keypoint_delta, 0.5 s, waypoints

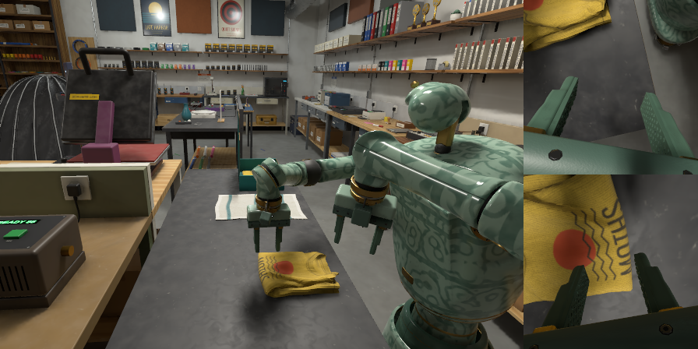R 24 456 725, 0 100 1, -99 1 -13, 46. L 206 338 562, -1 98 20, 91 9 -40, 63. Base. Camera 1349, 1 32 95, 100 -2 0

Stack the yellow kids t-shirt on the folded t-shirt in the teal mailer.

R491562489499500499499499500 L500500500 B500500500
